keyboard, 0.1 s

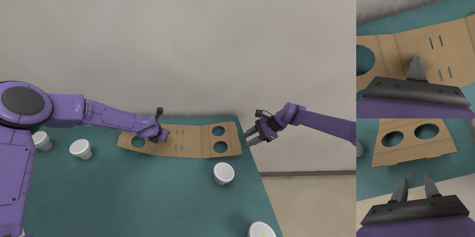R 320 607 431, -54 84 3, 6 0 100, 42. L -66 622 464, 24 86 45, 88 0 -48, 0. Base. Camera 642, 0 73 68, 100 0 0

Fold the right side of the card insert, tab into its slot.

R> f1
